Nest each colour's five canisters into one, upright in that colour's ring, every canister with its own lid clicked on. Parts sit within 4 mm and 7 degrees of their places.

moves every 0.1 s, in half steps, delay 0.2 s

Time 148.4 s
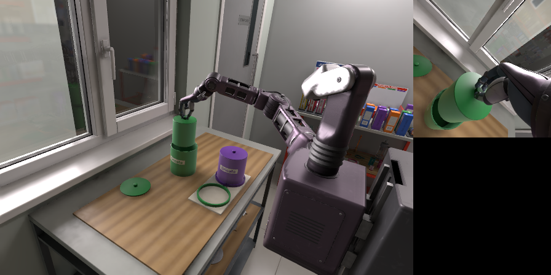C526 R485596497493600503411492544007t513530604i521549605m505551605r491536547l482535543e573568470

R504502494
R506508494
R506510494
R504510494
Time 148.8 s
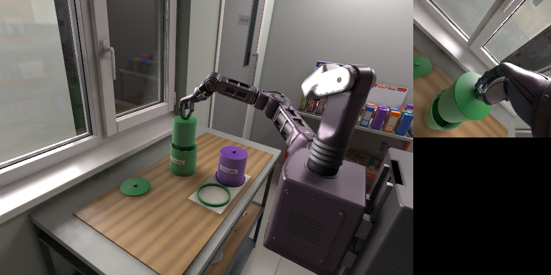C526 R486596497493600503411492544007t513530604i521549605m505551605r491536547l482535543e573568470

R502520494
R502536496
R502558496
R502574496
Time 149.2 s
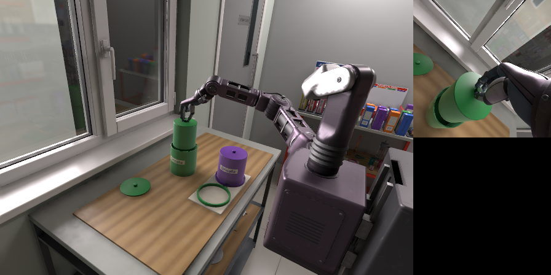C526 R486599496493600503411492544007t513530604i521549605m505551605r491536547l482535543e575570470

R502582496
R500582496t502515494m500493497
R500580496e502524502
R500572496
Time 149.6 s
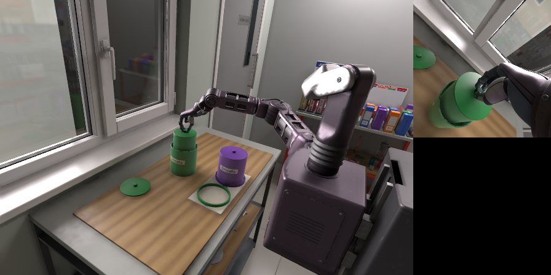C526 R486613496493600503411492544007t513530604i521549605m505551605r491536547l482535543e576576471

R502554496
R502540496
R502524496
R500516496t501511497i498495499m500494498
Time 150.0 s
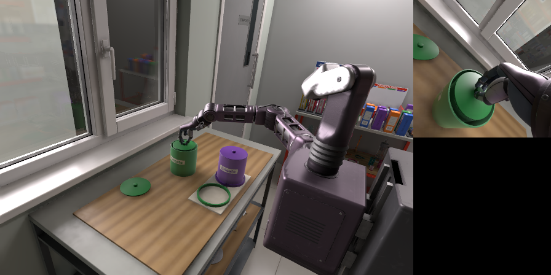C526 R486628496493600503411492544007t513530604i521549606m505551605r491536547l482535543e576581472

Rt500504499i499498499m500498499
Rt500499500i500501500m500501500
Rt500497500i501503500m500503500
Rt500496500i500504500m500504500
